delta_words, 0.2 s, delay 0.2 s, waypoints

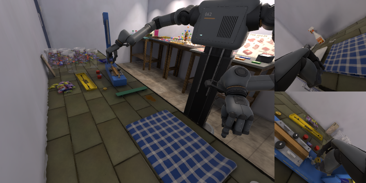R -196 302 996, -9 99 10, -92 -4 -40, 7, tips 16 30 124, 25 63 125, 6 45 65, -13 42 58. L 318 323 293, -10 94 -32, 31 34 89, 0, tips 24 -44 81, 24 -47 124, 6 -44 75, -13 -41 67. Base. Camera 395, 2 50 87, 100 -4 0

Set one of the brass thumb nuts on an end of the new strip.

R down 4 tipaway 0 close 7t502506499i499493498m500500500r500500500 L right 1 tipaway 0t500500500i500501500m500500501r500500500 B500500500
